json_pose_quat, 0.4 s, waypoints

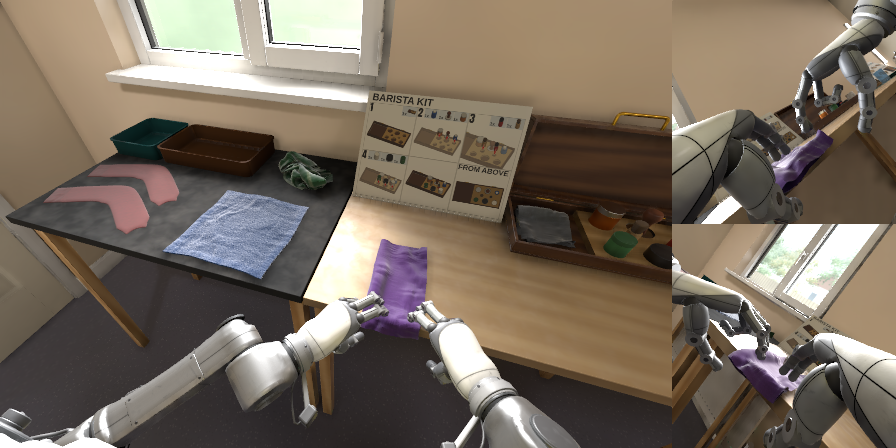R 445 -49 14, 48 30 -83, 70 43 56, 71, tips 12 8 134, 26 95 135, 7 95 135, -11 44 71. L 459 55 0, 62 -44 -65, -52 38 -76, 57, tips 13 -14 134, 25 -88 136, 7 -88 135, -11 -44 71. Base. Head 17 41. Camera 133 25 549, 72 22 -66, 29 -96 0
{"right": {"position": [0.445, -0.049, 0.014], "rotation": [0.143, 0.466, 0.834, 0.258], "gripper": 0.071, "thumb": [0.012, 0.008, 0.134], "index": [0.026, 0.095, 0.135], "middle": [0.007, 0.095, 0.135], "ring": [-0.011, 0.044, 0.071]}, "left": {"position": [0.459, 0.055, 0.000], "rotation": [0.193, -0.413, 0.809, -0.372], "gripper": 0.057, "thumb": [0.013, -0.014, 0.134], "index": [0.025, -0.088, 0.136], "middle": [0.007, -0.088, 0.135], "ring": [-0.011, -0.044, 0.071]}, "base": [0.000, 0.000, 0.000], "head": [0.299, 0.722]}

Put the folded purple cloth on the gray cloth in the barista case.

{"right": {"position": [0.445, -0.048, 0.014], "thumb": [0.012, 0.007, 0.134], "ring": [-0.011, 0.043, 0.071]}, "left": {"position": [0.478, 0.042, 0.001], "index": [0.025, -0.087, 0.136], "ring": [-0.011, -0.044, 0.072]}}
